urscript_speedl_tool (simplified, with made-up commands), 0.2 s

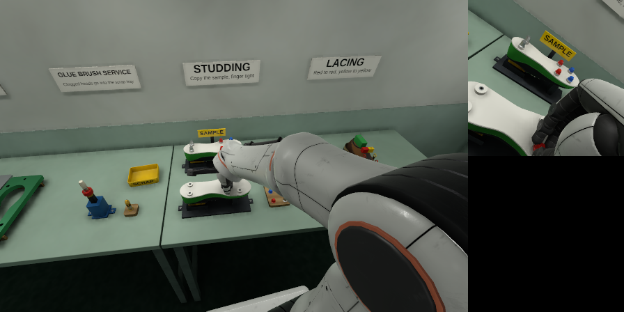R -26 615 518, 0 100 0, -3 0 100, 3, tips 21 54 177, 34 78 178, 9 79 178, -14 61 80, -31 59 73. Base. Camera 761, 0 67 75, 100 0 0

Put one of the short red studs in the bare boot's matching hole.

speedl(in_tool([-0.002, -0.001, -0.004, 0.03, 0.01, 0.89]), a=5)
rq_move(255)
set_thumb([0.000, 0.000, 0.000])
set_index([0.000, 0.000, 0.000])
set_middle([0.000, 0.000, 0.000])
set_ring([0.000, 0.000, 0.000])
set_little([0.000, 0.000, 0.000])
set_base([0.000, 0.000, 0.00])
